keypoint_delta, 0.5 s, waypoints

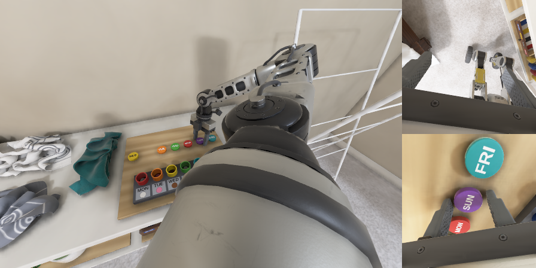R -4 461 453, -12 98 -13, 74 0 -68, 53. L -403 186 -198, 0 100 0, 40 0 91, 110. Base. Head -66 43. Camera 491, 0 68 73, 100 0 0

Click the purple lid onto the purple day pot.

R500500500518500483482500517 L500500500 B501500499 E501500
